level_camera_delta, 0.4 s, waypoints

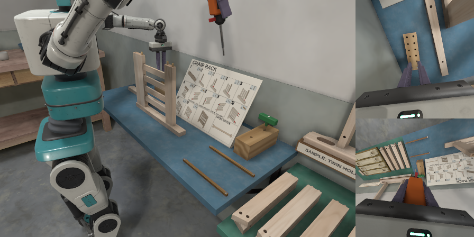R 119 44 667, 43 90 3, -26 8 96, 42. L -101 414 1366, -1 100 -1, -88 -1 -47, 20. Base. Camera 563, 0 49 87, 100 -1 0

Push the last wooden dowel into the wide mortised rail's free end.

R500499500500500500490 L508572526501500499500
